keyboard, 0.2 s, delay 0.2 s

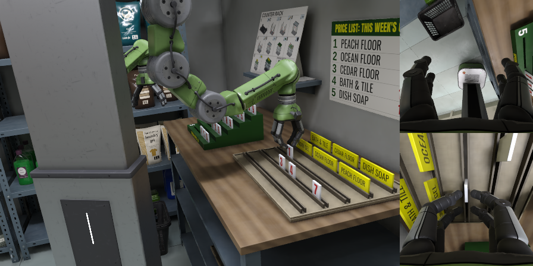R 277 432 1122, 0 100 0, -97 0 -22, 14, tips 19 -15 147, 18 16 147, -18 15 147, -18 -15 147. L -275 335 1563, 0 100 0, 98 0 -19, 126, tips 18 74 147, 18 -74 147, -18 -74 147, -18 74 147. Base. Camera 503, -3 31 95, 100 9 0

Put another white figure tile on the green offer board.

R> f1 x14 thumb 0 3 0 index 0 -4 0 middle 0 -4 0 ring 0 3 0
